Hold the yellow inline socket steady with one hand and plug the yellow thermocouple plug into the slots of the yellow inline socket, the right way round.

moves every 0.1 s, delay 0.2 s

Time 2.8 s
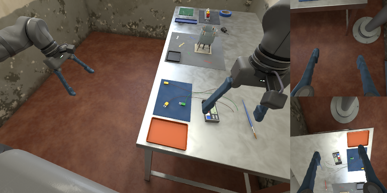C550 R561588306500600500402500518124e632537265 L435625370538592494463509408124e370564300

L550520513495496504500e532510536
L548515513497496506500e534503536
L544511514498497508500e534497535
L541507514500497509500e535492533
L536503515501498510500e534488531
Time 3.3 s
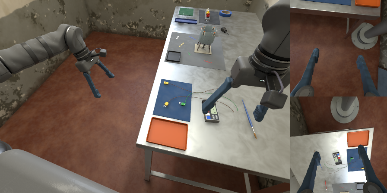C550 R561588306500600500402500518124e632537265 L457634376532594489469499405124e385569317

L531499516502497510500e533484528
L526496517503498510500e531481525
L521494517505498510500e529480521
L517492517505498510500e526479518
L513491516506497509500e524479515
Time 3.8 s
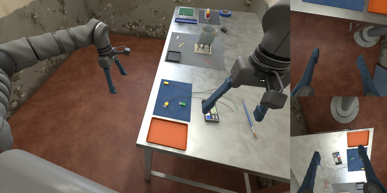C550 R561588306500600500402500518124e632537265 L471634383518598493473498404124e400562330

L510490516506497509500e521480512
L507490514505498508500e518482510
L505491513505498507500e515484508
L503492511504498505500e512487506
L502494508503499504500e509490504
